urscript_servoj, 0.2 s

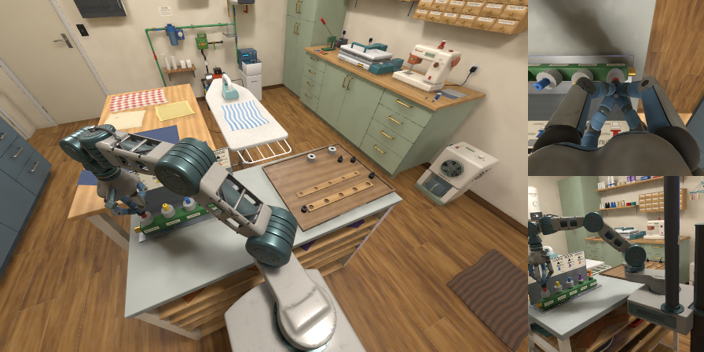R joints -6 -42 38 60 -1 81 4, 539 381 154, 0 0 -100, 70 71 0, 6, tips 0 -13 156, 13 0 154, 0 12 157, -13 0 154. Torso joints 589. Base. Head -23 46. Camera 14 132 702, 64 -27 -72, -39 -92 0
servoj([-0.1133, -0.7394, 0.6719, 1.0522, -0.0159, 1.4205, 0.0740])
rq_move(245)
set_thumb([0.000, -0.013, 0.156])
set_index([0.013, 0.000, 0.154])
set_middle([0.000, 0.012, 0.157])
set_ring([-0.013, 0.000, 0.154])
set_torso([0.589])
set_base([0.000, 0.000, 0.0000])
set_head([-0.4005, 0.7991])

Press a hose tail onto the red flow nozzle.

servoj([-0.1020, -0.7532, 0.6769, 1.0763, -0.0139, 1.3899, 0.0742])
rq_move(255)
set_thumb([0.000, -0.003, 0.151])
set_index([0.003, -0.002, 0.149])
set_middle([-0.001, -0.005, 0.147])
set_ring([-0.003, -0.002, 0.149])
set_base([0.000, 0.000, -0.0002])
